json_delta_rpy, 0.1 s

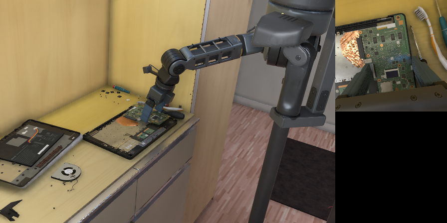R 531 -390 814, 20 -23 -95, -71 -70 2, 85. Camera 863 803 1467, -28 -84 -46, -96 26 10

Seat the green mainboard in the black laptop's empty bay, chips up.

{"arm": {"position": {"x": 0.1, "y": -0.1, "z": -0.8}, "grip": 0.82}}
